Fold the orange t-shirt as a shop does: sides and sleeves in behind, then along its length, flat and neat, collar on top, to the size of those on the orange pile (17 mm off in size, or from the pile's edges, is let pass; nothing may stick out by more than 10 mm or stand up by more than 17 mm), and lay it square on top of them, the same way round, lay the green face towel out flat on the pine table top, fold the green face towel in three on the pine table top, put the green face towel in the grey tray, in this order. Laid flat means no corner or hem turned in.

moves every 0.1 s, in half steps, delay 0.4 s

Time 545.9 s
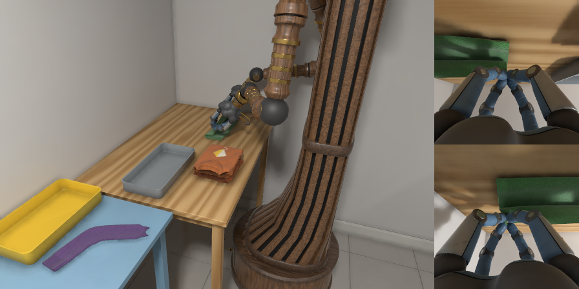C528 R522679698447583519421460454009t500485677i515498675m498514676r488501676e658594666 L502677632442579521528544415002t500512674i510501674m500490673r489500675e553607515

Le507500499
L504500497
Lt500496498
hold
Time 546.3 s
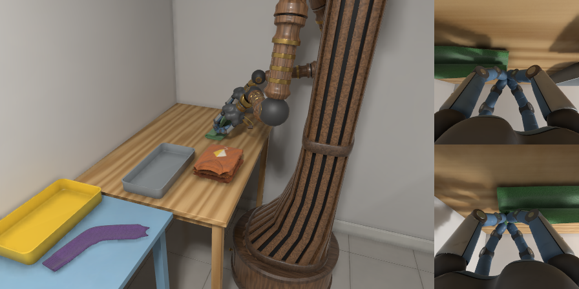C528 R525682697447582520421460454009t500485677i515498675m498514676r488501676e660594665 L506680630440577522527545415002t500512675i510501674m500490673r489500675e554607513

Li492499496
R499498497496500494500 L503500499497500492500t500495498
R497500496494500486500 L504500502493500483500
R495500497493498481500t500505497i492502496m502492496r507499496 L503502504491500478500t500498499i496500498m500503499r505500497
R495502497492498480500t500498500i501502500m502502500r497499500 L503502504491500478500t500505502i505500502m500495503r496500501
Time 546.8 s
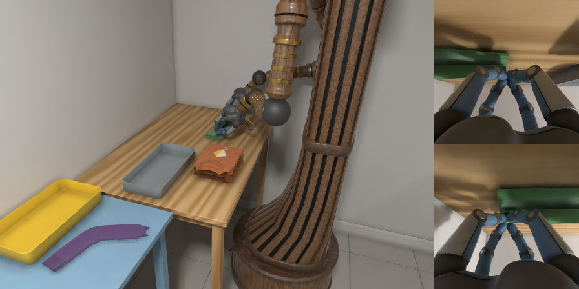C528 R525682697447582520421460454009t500485677i515498675m498514676r488501676e660593665 L506681630440577522527546415002t500512675i511501674m500490673r489500675e555607513

R497502496493500479500t500494502i507502503m502508503r491499503 L504500502491500478500t500510503i511500504m500489505r489500504
R498500495493500479500t500494502i508502503m502508503r490499503 L506500501492500476500i510499505r490500504
R500500491493500477500t500492502i510501503m501510503r489500503 L504500502492500474500t500509502i510499503m500489503r490500503
R502500492492500474500t500496501i505501501m500505501r495500501 L505502503491500473500t500504501i505500501m500495501r495500501
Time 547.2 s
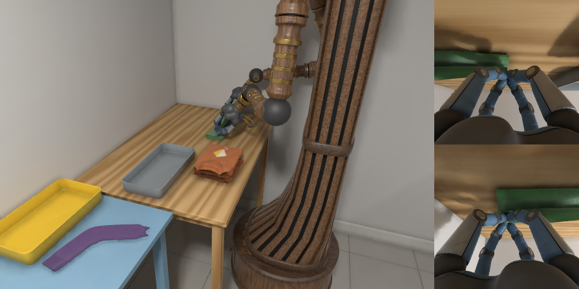C528 R525682697454587516418465455009t500485677i515498676m498514676r488501676e656595667 L507682631448584518531539413002t500511675i510500674m500490674r489500675e556607516

R501500494491500473500t500495500i505500500m500506500r494500500 L505502504490500471500t500506500i507500500m500493500r493500500
R502502492491500473500t500498500i502500500m500502500r498500500 L506502505490500471500t500502500i503500500m500497500r497500500
R504502491493500477500t500494500i506500500m500506500r494500500e450516498 L506502505492500476500t500506500i507500500m500493500r493500500
R504502491493502481500t500498500i502500500m500502500r498500500 L507502503492500480500t500503500i503500500m500497500r497500500
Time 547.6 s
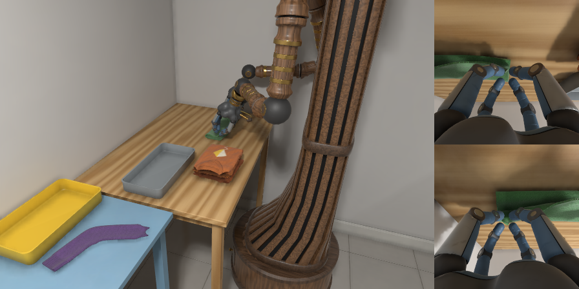C528 R525683696467594511414474456023t500479679i521500678m500521679r479500678e647599668 L508682631462592513537528411021t500521678i520500678m500480678r480500678e557608521

R507502490495502487500t500494500i506500500m500506500r493500500 L510500503494500484500t500507500i507500500m500493500r493500500
R508500488498500490500t500498500i502500500m500502500r497500500 L510500503496500489500t500503500i503500500m500497500r497500500
R511500487497498492500t500494500i507500500m500507500r493500500 L513502502495500491500t500506500i507500500m500493500r493500500
R511500487496500494500 L512500503497500492500
